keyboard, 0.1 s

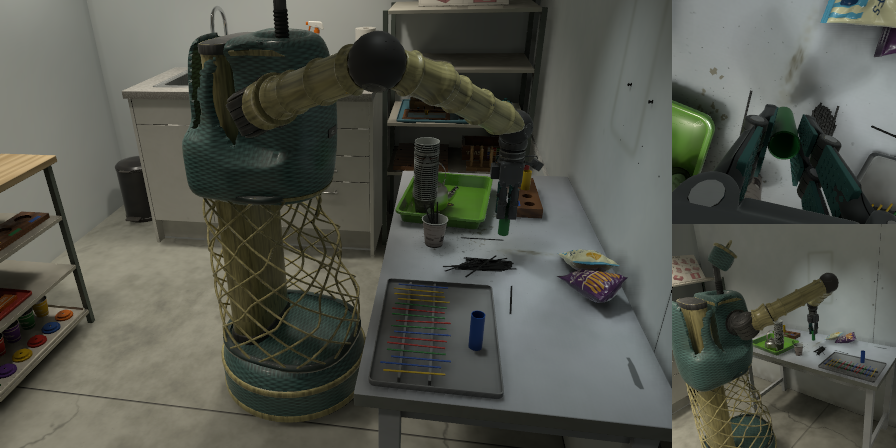R 438 649 1350, 1 100 0, -18 0 -98, 26. Base. Camera 778, -2 45 89, 100 4 0

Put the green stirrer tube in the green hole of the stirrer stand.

> d12 w21 x1
